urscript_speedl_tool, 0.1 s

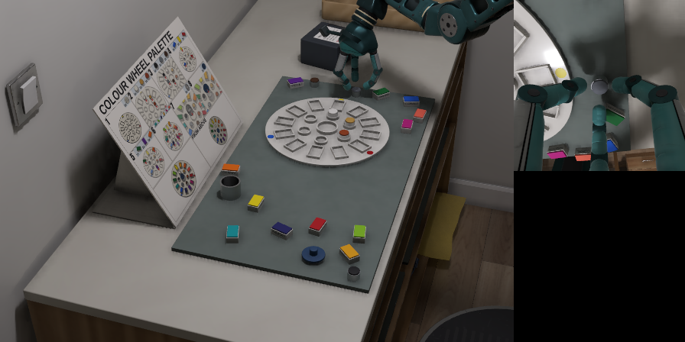R 221 1072 1862, 0 100 0, 86 0 52, 35, tips 0 -26 152, 23 13 152, -23 13 152. Base. Camera 1121, -1 58 81, 100 3 0

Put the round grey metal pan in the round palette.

speedl(in_tool([0.004, -0.005, 0.050, 0.00, 0.00, 0.00]), a=5)
rq_move(194)
set_thumb([0.000, 0.000, 0.000])
set_index([0.000, 0.000, 0.000])
set_middle([0.000, 0.000, 0.000])
set_base([0.000, 0.000, 0.00])
